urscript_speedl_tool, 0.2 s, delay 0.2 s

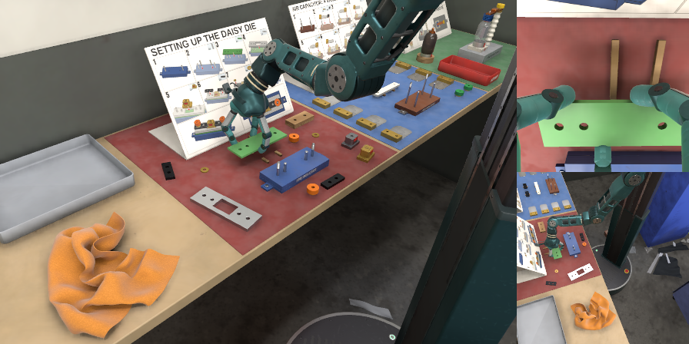R -7 609 968, 0 100 0, 97 0 23, 67, tips 0 -39 151, 33 19 151, -42 24 152. Base. Camera 656, 2 59 80, 100 -3 0

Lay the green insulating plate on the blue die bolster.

speedl(in_tool([-0.153, 0.117, -0.063, 0.00, 0.00, 0.00]), a=5)
rq_move(165)
set_thumb([0.000, 0.000, 0.000])
set_index([0.000, 0.000, 0.000])
set_middle([0.000, 0.000, 0.000])
set_base([0.000, 0.000, 0.00])
